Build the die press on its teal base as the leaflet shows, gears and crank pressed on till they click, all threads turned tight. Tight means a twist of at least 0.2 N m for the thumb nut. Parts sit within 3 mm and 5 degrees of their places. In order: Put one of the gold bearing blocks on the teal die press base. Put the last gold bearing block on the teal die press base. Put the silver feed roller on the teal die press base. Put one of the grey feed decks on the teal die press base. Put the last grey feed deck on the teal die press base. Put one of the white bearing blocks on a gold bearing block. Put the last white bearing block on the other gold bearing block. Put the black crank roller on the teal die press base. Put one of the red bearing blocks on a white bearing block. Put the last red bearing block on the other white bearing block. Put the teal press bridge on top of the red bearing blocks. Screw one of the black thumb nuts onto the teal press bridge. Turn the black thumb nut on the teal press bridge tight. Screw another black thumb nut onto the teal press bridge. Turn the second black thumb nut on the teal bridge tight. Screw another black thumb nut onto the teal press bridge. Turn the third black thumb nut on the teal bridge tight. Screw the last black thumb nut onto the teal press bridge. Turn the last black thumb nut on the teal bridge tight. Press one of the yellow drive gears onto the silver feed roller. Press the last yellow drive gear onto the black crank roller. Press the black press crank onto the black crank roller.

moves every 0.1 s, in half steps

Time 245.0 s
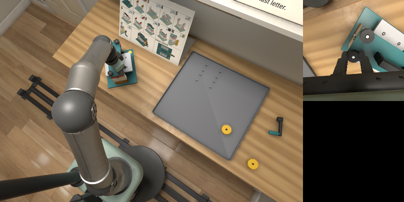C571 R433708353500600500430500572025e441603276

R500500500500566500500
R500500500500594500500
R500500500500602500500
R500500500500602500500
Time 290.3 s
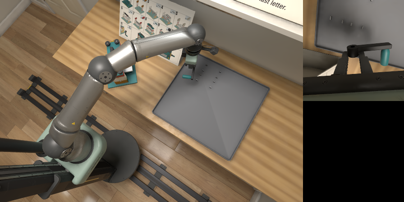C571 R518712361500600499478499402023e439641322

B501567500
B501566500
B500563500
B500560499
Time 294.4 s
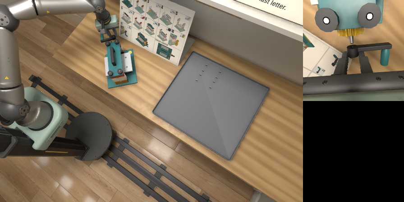C571 R418718415501600500401501485023e342627376

hold
R503500493
R503500485500498502500
R502498483
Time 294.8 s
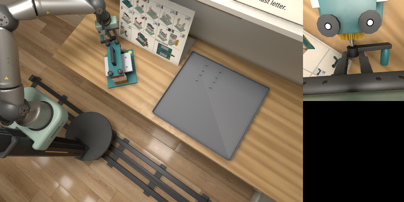C571 R418718412500600500401500485023e343626375

R501498487
R502500491
hold
R500500500
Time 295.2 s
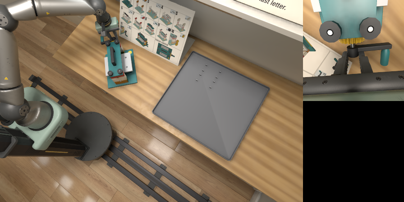C571 R418718411500600500401500485023e343625375

hold
R500500498
R502500491
R503500485
R502500483
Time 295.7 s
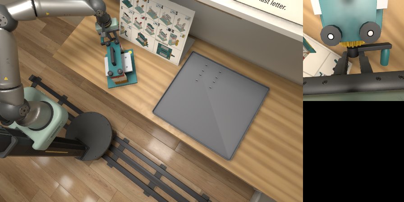C571 R418718409500600500401500485023e343625374

R501498485
hold
hold
R502500500
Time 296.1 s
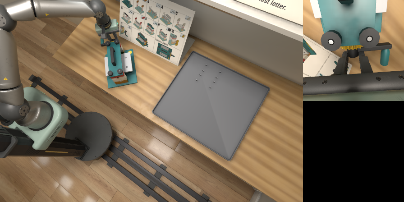C571 R418718408500600500401500484023e343624373

R501500504
R500500508
R498500511
R498500509
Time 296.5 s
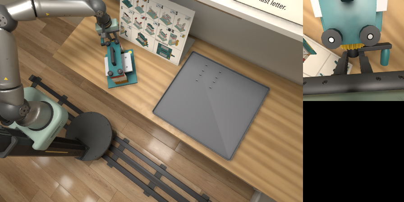C571 R419718409500600499401500485023e343625374

hold
hold
R500500500500500500500
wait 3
R498500502500500500517
hold
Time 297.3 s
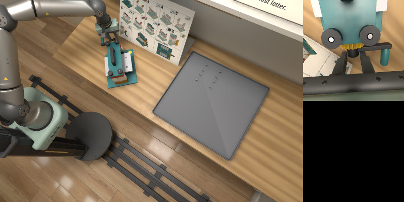C571 R418718409500600499401500485040e343625374

hold
hold
R500494500
R499480504
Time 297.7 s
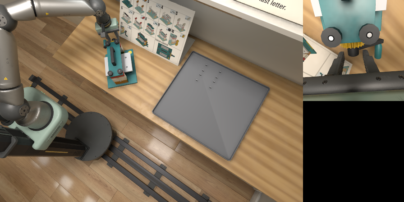C571 R418717409500600499401500485040e343624374

R485470507496500499500
R458474512479500497500
R440490516470500495500
R450512514474500494500
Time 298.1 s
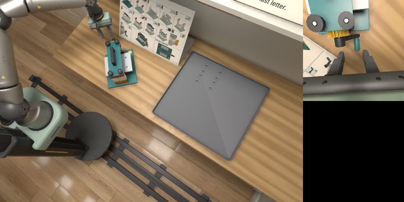C571 R409713412503599484401500485040e335625377

R471528507481500496500
R488542503
R500548502
R513546501
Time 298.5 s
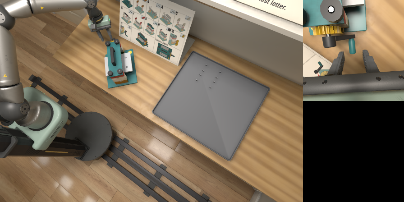C571 R407723413504598478401500485040e333631382

R519546502
R525542502
R532536505
R537530508
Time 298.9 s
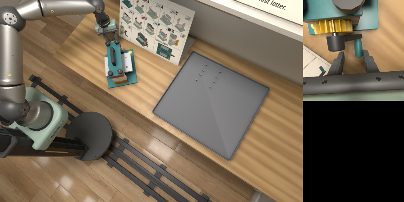C571 R414731414504598478401500485040e339637385

R538524506
R536518504
R528512504
R515504503
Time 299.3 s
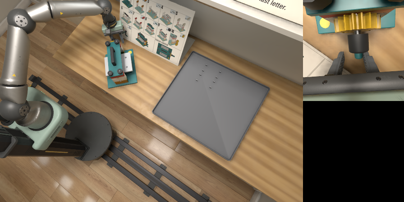C571 R420735415503598478401500485040e345643386

hold
hold
hold
hold
R498484500
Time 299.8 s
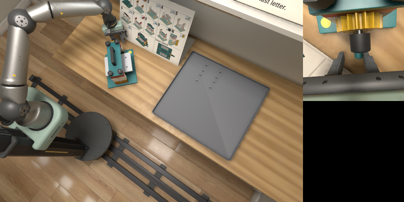C571 R420734415504598478401500485040e346643386

R496462501
R494432499
R491410498
R485400489502500502500
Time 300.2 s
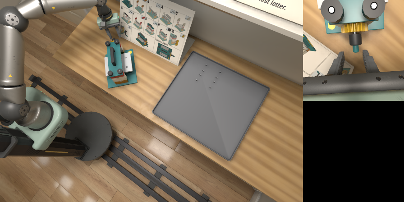C571 R419718414504598479401500485040e343636382

R479396478504500501520
R471396464504502501500e460430458
R462400451504500501500e453426449
R455412437509500502500e449418432
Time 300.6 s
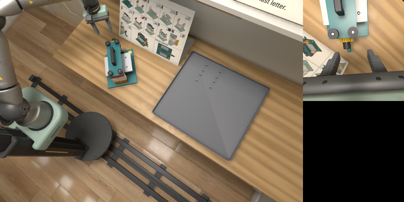C571 R412696405503599484401501485060e335620373

R446426424511500502500
R441452415511500502500
R441478415509500504500
R454496435507500503500
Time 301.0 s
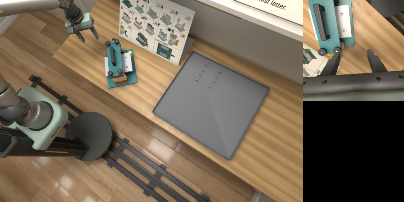C571 R399687387502600492401500485060e324602352

R470504460504500501500
R486504483
R497502495
hold
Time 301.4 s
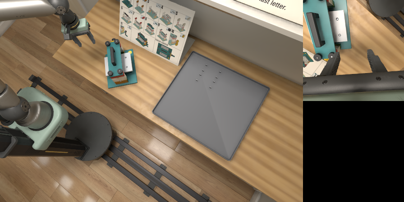C571 R396687384502600493401501485060e321599345

hold
hold
hold
hold
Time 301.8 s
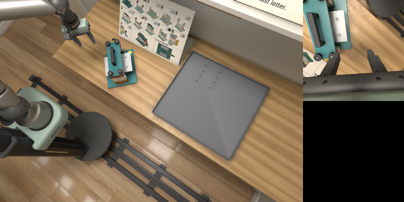C571 R396687384501600493401500485060e321599345

hold
hold
hold
hold
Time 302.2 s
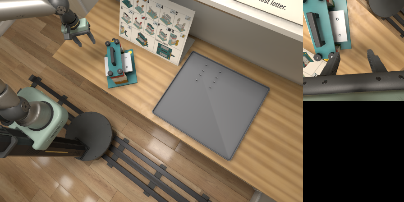C571 R396687384501600493401500485060e321599345

done
